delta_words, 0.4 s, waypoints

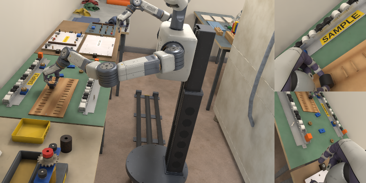R -36 588 1952, 0 100 0, -77 0 -63, 25, tips 15 19 124, 15 75 125, 6 43 74, -10 40 66, -21 39 59. L -399 780 1406, 0 100 0, 100 0 0, 10, tips 15 -27 124, 15 -61 125, 6 -44 69, -9 -40 61, -21 -39 55. Base. Camera 813, 6 48 88, 99 -12 0

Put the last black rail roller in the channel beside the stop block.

Rt500501501m500500500r500500500l500500500 L right 30 up 33 away 49 tipaway 0 close 10t502486496i502514495m500500497r500499496l500499498
